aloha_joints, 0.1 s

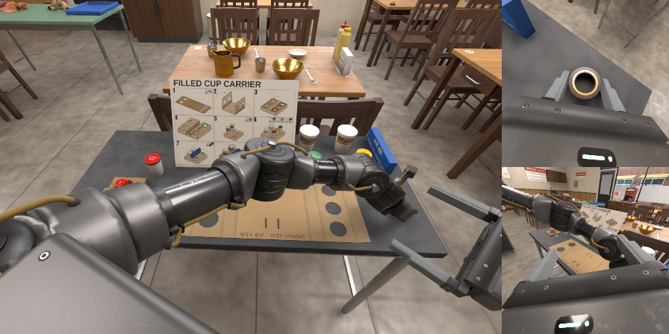R joints 32 56 -33 142 -28 -5 -119, 415 -110 287, 35 93 -7, 91 -32 28, 110. L joints 71 -11 -94 48 -30 -23 -86, 682 -181 23, 55 -46 -70, -64 -77 0, 58. Torso joints 708. Base. Head 27 46. Camera 122 36 605, 62 32 -72, 45 -89 0
[1.247, -0.200, -1.641, 0.844, -0.525, -0.400, -1.507, 0.52, 0.559, 0.980, -0.567, 2.481, -0.492, -0.087, -2.085, 1.00, 0.708, 0.000, 0.000, 0.000, 0.472, 0.802]

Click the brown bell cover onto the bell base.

[1.247, -0.203, -1.641, 0.837, -0.524, -0.397, -1.508, 0.43, 0.559, 0.980, -0.567, 2.481, -0.492, -0.087, -2.085, 1.00, 0.708, 0.000, 0.000, 0.000, 0.473, 0.802]
